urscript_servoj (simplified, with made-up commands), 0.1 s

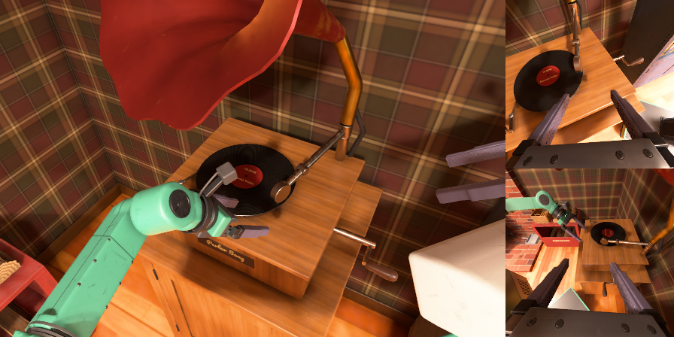R joints 57 134 -17 136 -15 55 -23, 300 -114 1170, 52 59 -62, 68 -72 -12, 80. L joints 122 76 -123 107 -54 50 -48, 468 138 970, 33 -61 -72, -90 -44 -4, 80. Torso joints 675. Camera 41 238 1531, 69 -18 -70, -28 -96 -2
right: servoj([0.9891, 2.3443, -0.2991, 2.3756, -0.2537, 0.9683, -0.4029])
right: rq_move(0)
left: servoj([2.1216, 1.3197, -2.1553, 1.8650, -0.9509, 0.8715, -0.8385])
left: rq_move(0)
set_torso([0.675])

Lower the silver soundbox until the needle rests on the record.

halt
